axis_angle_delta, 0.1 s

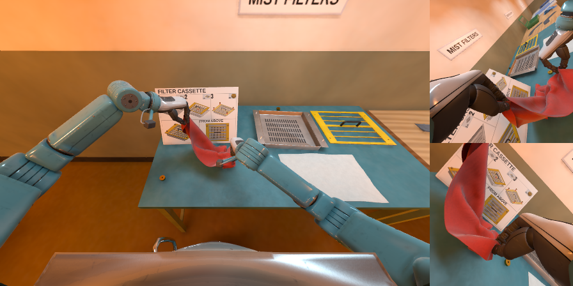R 453 -79 137, 8 2 -100, 100 1 8, 0, tips 15 36 125, 20 52 126, 4 49 127. L 535 114 263, 17 -20 -97, -63 73 -26, 0, tips 14 -39 125, 19 -49 125, 5 -47 125. Base. Head 0 50. Camera 107 0 637, 64 0 -77, 0 -100 0

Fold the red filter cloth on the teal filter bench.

right position: 1.1 -1.9 4.5; rotation: 0.02 -0.34 0.94 8.0; thumb: 0.2 2.2 -0.8; index: -0.1 -1.3 -0.5; middle: 0.1 -0.9 -0.4
left position: -1.6 0.9 0.4; rotation: 0.06 0.05 1.00 4.3; thumb: 0.3 -2.0 -0.8; index: 0.1 1.3 -0.6; middle: -0.1 0.6 -0.3
base: 0.0 0.0 0.0
head: -0.2 0.0
